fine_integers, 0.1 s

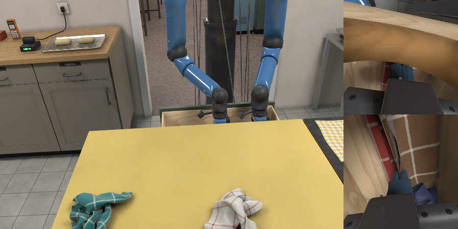R 328 -53 639, 16 0 -99, 99 0 16, 3. L 326 126 637, 15 0 -99, 99 0 15, 4. Base. Camera 1492 -210 1547, -84 -4 -54, -1 100 -7
32803,-5285,63889,21453,21365,1733,345,32572,12573,63726,21402,21422,1670,371,0,0,0

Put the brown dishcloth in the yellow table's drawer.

32625,-5281,63865,21468,21497,1603,1645,32341,12573,63750,21500,21523,1476,1671,4,-3,-1
